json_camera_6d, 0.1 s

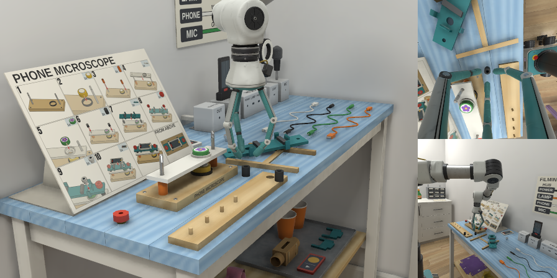R 82 27 1168, 3 96 28, 32 25 -91, 33, tips 0 -23 200, 20 11 200, -20 11 199. Base. Camera 412, -3 -96 -28
{"arm": {"position": [0.082, 0.027, 1.168], "rotation": [0.947, -0.112, 0.302, 0.321, 0.255, -0.912], "gripper": 0.033, "thumb": [0.000, -0.023, 0.200], "index": [0.020, 0.011, 0.200], "middle": [-0.020, 0.011, 0.199]}, "base": [0.000, 0.000, 0.000]}

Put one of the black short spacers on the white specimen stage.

{"arm": {"position": [0.082, 0.035, 1.170], "rotation": [0.947, -0.112, 0.302, 0.321, 0.254, -0.912], "gripper": 0.033, "thumb": [0.000, -0.022, 0.200], "index": [0.020, 0.012, 0.199], "middle": [-0.020, 0.011, 0.199]}, "base": [0.000, 0.000, 0.000]}
